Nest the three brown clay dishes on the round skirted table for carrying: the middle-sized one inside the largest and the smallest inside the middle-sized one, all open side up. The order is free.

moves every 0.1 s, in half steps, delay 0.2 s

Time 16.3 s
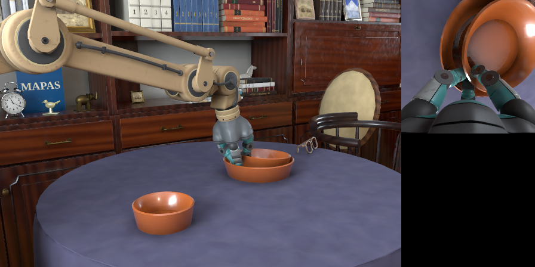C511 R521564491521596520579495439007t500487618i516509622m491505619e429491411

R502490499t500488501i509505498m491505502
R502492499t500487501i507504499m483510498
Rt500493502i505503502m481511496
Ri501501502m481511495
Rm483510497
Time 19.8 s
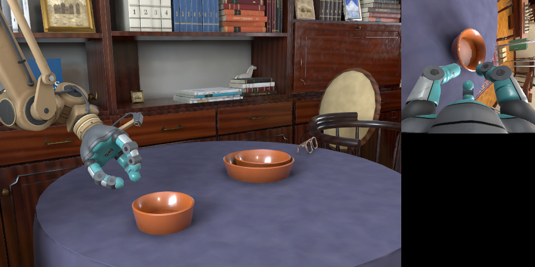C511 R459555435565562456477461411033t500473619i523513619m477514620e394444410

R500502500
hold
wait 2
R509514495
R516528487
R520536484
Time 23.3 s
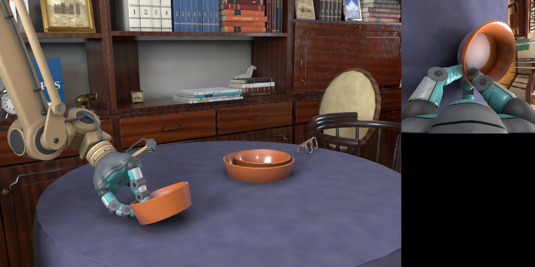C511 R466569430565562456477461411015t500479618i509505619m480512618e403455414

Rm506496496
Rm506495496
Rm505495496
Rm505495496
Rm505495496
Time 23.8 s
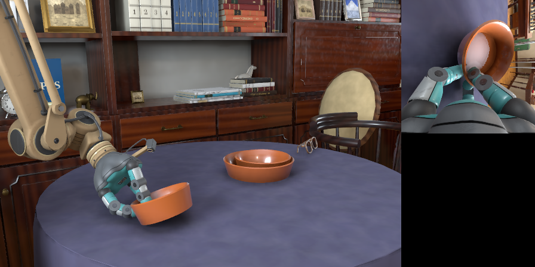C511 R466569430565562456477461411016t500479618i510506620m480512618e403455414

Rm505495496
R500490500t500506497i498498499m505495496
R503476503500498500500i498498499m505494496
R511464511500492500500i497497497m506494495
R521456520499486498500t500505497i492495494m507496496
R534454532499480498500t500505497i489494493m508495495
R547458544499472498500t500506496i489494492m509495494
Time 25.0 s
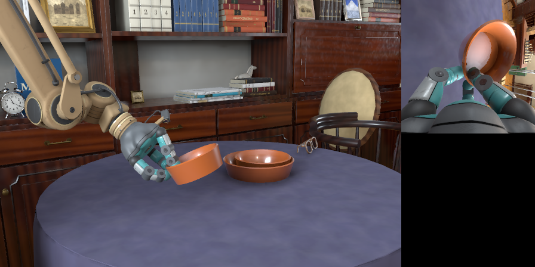C511 R482555446575563479507460408014t500481617i509505620m481511618e401446407

R567488562501460497500
R567490562501460497500
R567490562501460497500
R564492561501460497500
R564494561502460499500i493496495m508494493
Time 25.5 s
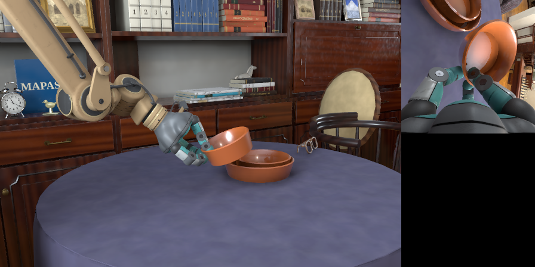C511 R500551463578562507538461417014t500481617i509505620m481511618e407449405

R564496561502460499500m508493493
R564498559501462497500m508493493
R558498555501464497500m508493494
R550500547501468497500m508493494
R540500538502474499500i494496495m508493494
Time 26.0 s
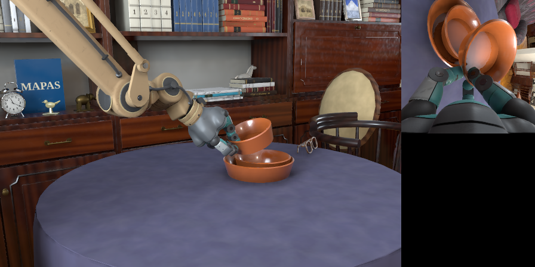C511 R517551480571562533565461435014t500481617i509505620m481511618e415456405

R531502531502480499500m508493493
R521502520502486499500m508493493
Rm508493493
Rt499507496m508493493
R498496501501500497500t499507496m507493493
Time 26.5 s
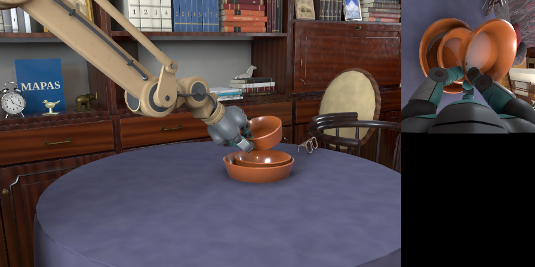C511 R526552488564562546576461448014t500481617i510505620m481511618e422465405

Rt499507496i494496495m507492493
Rt499507496i494496495m507492493
R502502499497500503500t499506496i494496496m508492494
R505510502491500514500t499506496i494496496m508492494
R508518505485500523500t499507496m507492494
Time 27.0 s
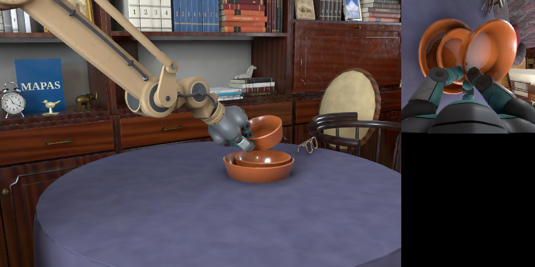C511 R526552488564562546576461448014t500481618i510505620m481511618e422465405

R508520505482500526500t499507496i493495495m507492493
R508518505480500527500t499506496i493495494m507492493
R506518504480500527500t499506496i492494494m506493494
R506516504482500526500t500504497i488493491m507496495
R505514502483500524500
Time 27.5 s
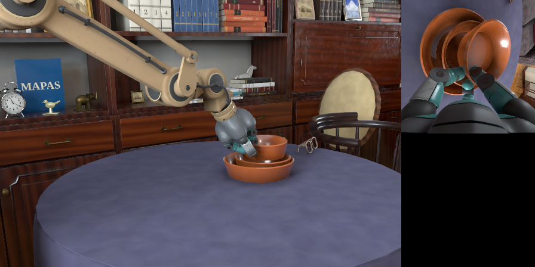C511 R528557490547581534584471454014t500483617i513507622m483510617e425473407

R503512501486500520500
R501510502491500514500
R501506502495500508500
hold
R500500500500500500500
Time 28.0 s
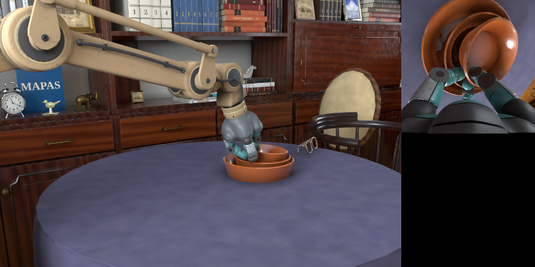C511 R529561490531593522588481457012t500484616i511506621m483510616e429490410

hold
hold
R501500502500500500500t500502499i495497496m503498498
Rt500499500i499500500m499500500
R503500501i501500499
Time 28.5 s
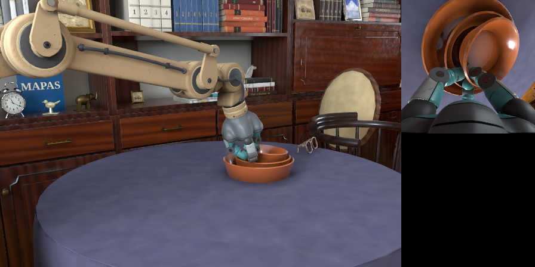C511 R529561490530593521588481457012t500484616i511506621m483510616e430492411

Rt500499500i502501498m499501500
Rt500499499i502501496m498501500
Ri503502497
Rt500496500i506503498m495503501
Rt500496500m494504501
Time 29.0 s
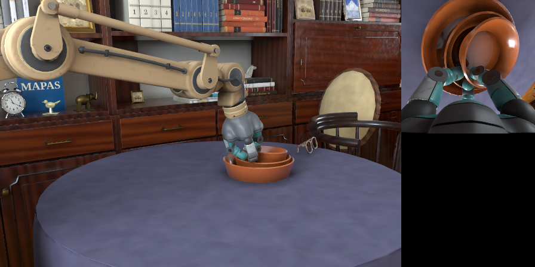C511 R529561490530593521588481457015t500481616i513507619m483510616e430494411

R500500500i504502500m493504502
hold
Rm494503502
R502500499
R502498499m494503503
R502496499t500501499
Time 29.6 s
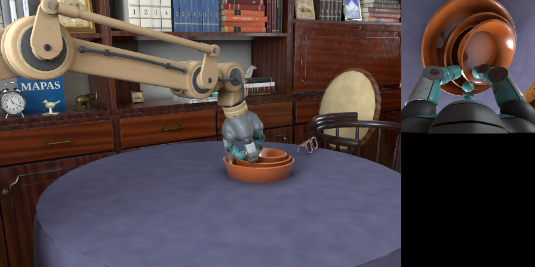C511 R529561491530593521588481457025t500476617i518510617m479512615e430493411

hold
R500496500t500502499
R500494500502500499500m497502502
R500492500t500503499
R500484500501500497500m499501501
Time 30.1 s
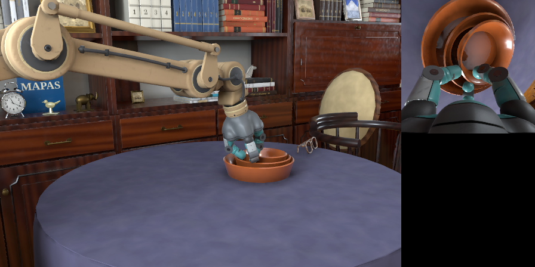C511 R529560491530593521588481457027t500476616i518510617m476514617e430493411

R500472500503500497500t500503499m503498499
R497458497506500493500t500503499m505497498
R491444493510500487500m505497498
R480440486514500480500t500498501i504502501m502499500
R469440480518500474500t500495503i505503502m499500502
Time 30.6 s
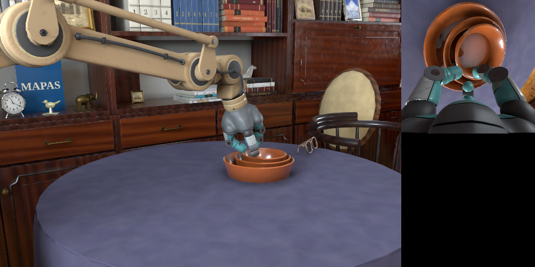C511 R529555491533592524588480457026t500478616i518510617m476514618e429486410

R461442472519500471500t500494503i506503502m498501502
R455446468521500471500t500495503m498501502
R453450467521500471500
R453454467518500474500t500498501
R458460469515500479500m499501500
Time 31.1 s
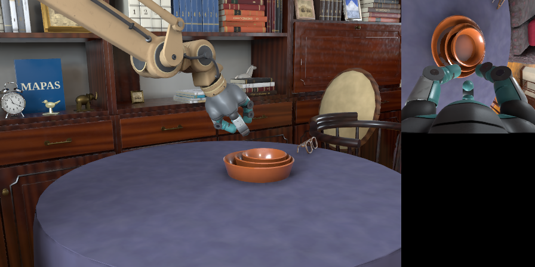C511 R521539485552576538582468452032t500474618i523513619m477513619e418455401

R467468476512500482500
R477478485508500488500
R489490494504500494500
hold
hold
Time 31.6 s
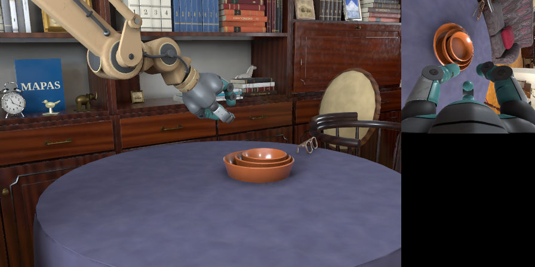C511 R511529478565559547575460448035t500472619i524514619m476514619e408442394

hold
hold
hold
hold
hold
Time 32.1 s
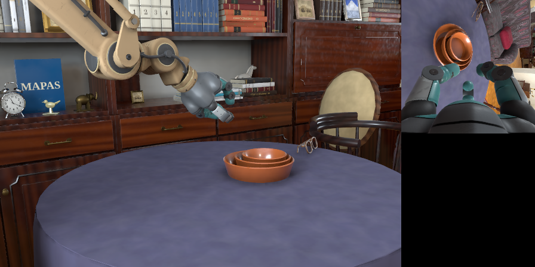C511 R511529477565559548575459447035t500472619i524514619m475514619e408442394

hold
hold
hold
hold
hold
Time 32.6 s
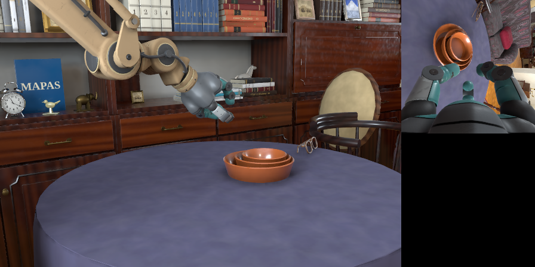C511 R511529477565559548575459447035t500472619i524514619m475514619e408442394

done
